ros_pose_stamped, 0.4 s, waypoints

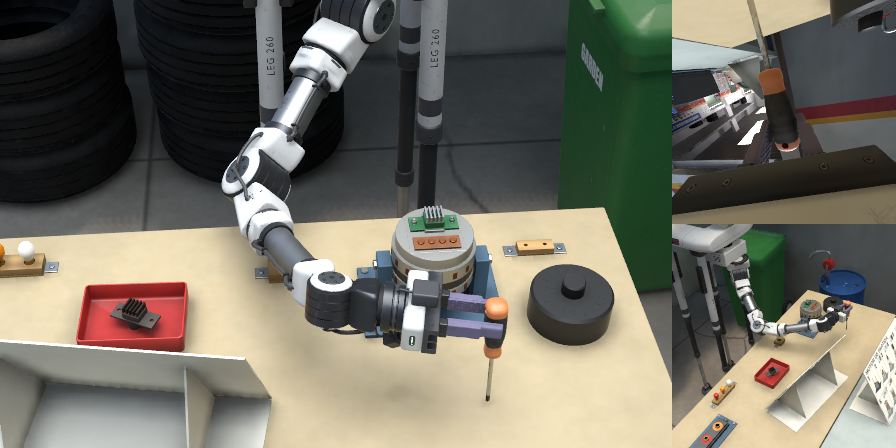R 884 126 172, 20 98 -4, -98 20 0, 33. Base. Camera 1876 -158 1261, -74 5 -67, 8 100 0
pose: {position: {x: 0.8837, y: 0.1261, z: 0.1724}, orientation: {x: -0.457, y: 0.557, z: 0.438, w: 0.538}}
gripper: {position: 0.0326}
base: {forward: 0.0000, left: 0.0000, turn_left: 0.000}

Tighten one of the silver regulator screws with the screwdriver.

pose: {position: {x: 0.8782, y: 0.1001, z: 0.1658}, orientation: {x: -0.466, y: 0.564, z: 0.429, w: 0.530}}
gripper: {position: 0.0286}
base: {forward: -0.0001, left: 0.0001, turn_left: 0.000}
